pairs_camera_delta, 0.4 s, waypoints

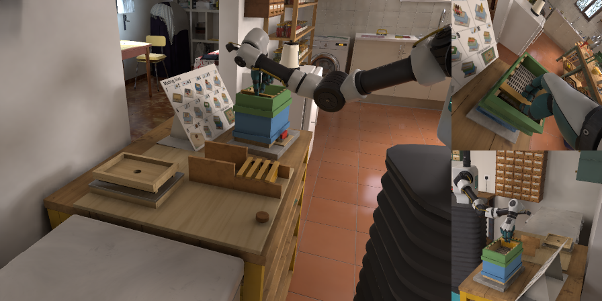R 123 -223 1307, -3 91 41, 41 -36 84, 10, tips 15 35 124, 24 61 125, 6 59 125, -10 43 56, -22 42 51. Base. Camera 572, 1 -91 -42

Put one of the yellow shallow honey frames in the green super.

position x=+4 y=+3 z=-1 rotation rx=+0.1 ry=+0.0 rz=+0.0 grip=-10 thumb thumb_x=+3 thumb_y=+26 thumb_z=-10 index index_x=-2 index_y=-12 index_z=-4 middle middle_x=-1 middle_y=-12 middle_z=-5 ring ring_x=+0 ring_y=+0 ring_z=+0 little little_x=+0 little_y=+0 little_z=+0 | base forward=+0 left=+0 turn_left=+0.0
